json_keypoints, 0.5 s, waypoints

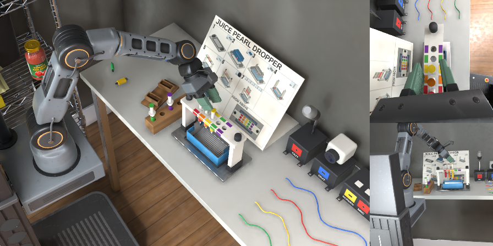R 534 -211 239, 19 -63 -75, -95 -30 1, 32. Base. Camera -121 -1059 1471, 34 52 -78, 84 -55 0
{"arm": {"points": [510.7, -135.0, 328.6, 558.7, -203.3, 238.5, 508.8, -218.8, 238.8]}, "base": [0.0, 0.0, 0.000]}

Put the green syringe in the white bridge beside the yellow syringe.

{"arm": {"points": [416.8, -7.4, 323.4, 473.0, -68.5, 232.8, 425.6, -90.6, 233.4]}}
